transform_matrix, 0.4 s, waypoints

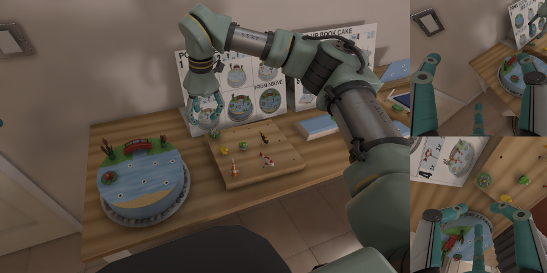R 544 -165 159, -1 0 -100, -99 -10 1, 48, tips 0 -32 146, 28 16 147, -27 16 146. L 465 294 309, 76 -46 -47, -36 -89 28, 142, tips 0 82 147, 71 -41 147, -71 -41 147. Base. Head -19 46. Camera 102 -25 551, 65 -22 -72, -32 -95 0
right matrix: 0.101 -0.995 -0.005 0.544 -0.995 -0.101 -0.002 -0.165 0.001 0.005 -1.000 0.159; gripper: 0.048; thumb: 0.000 -0.032 0.146; index: 0.028 0.016 0.147; middle: -0.027 0.016 0.146
left matrix: 0.541 -0.365 0.758 0.465 0.043 -0.888 -0.458 0.294 0.840 0.280 -0.465 0.309; gripper: 0.142; thumb: 0.000 0.082 0.147; index: 0.071 -0.041 0.147; middle: -0.071 -0.041 0.147
base: 0.000 0.000 0.000
head: -0.327 0.804

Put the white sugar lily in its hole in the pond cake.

right matrix: 0.002 -1.000 -0.005 0.559 -1.000 -0.002 -0.003 -0.215 0.003 0.005 -1.000 0.095; index: 0.027 0.016 0.147
left matrix: 0.540 -0.364 0.759 0.464 0.042 -0.889 -0.457 0.294 0.840 0.279 -0.465 0.309
